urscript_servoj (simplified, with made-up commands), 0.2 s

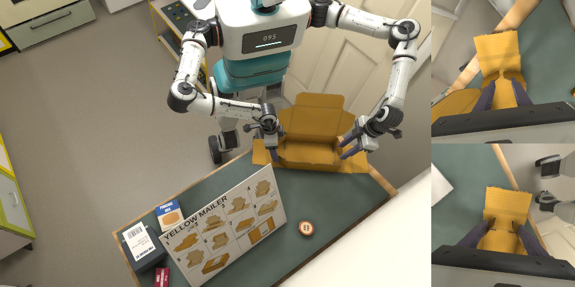R joints 96 26 -112 107 87 -55 11, 426 -22 855, 8 25 -97, -94 33 0, 88. L joints 103 41 -121 80 -60 66 98, 516 229 882, -8 -25 -97, 94 -33 1, 45. Torso joints 361. Base. Camera 944 -375 1961, -48 9 -87, 24 97 -3
right: servoj([1.6692, 0.4490, -1.9475, 1.8590, 1.5159, -0.9675, 0.1834])
right: rq_move(79)
left: servoj([1.7980, 0.7214, -2.1185, 1.3957, -1.0402, 1.1603, 1.7089])
left: rq_move(165)
set_torso([0.361])
set_base([0.000, 0.000, 0.0000])

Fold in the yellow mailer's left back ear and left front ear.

right: servoj([1.6605, 0.4100, -1.9376, 1.8270, 1.5168, -0.9731, 0.2019])
right: rq_move(99)
left: servoj([1.7835, 0.7129, -2.1227, 1.3829, -1.0423, 1.1555, 1.7033])
left: rq_move(163)
set_base([0.000, 0.000, 0.0001])
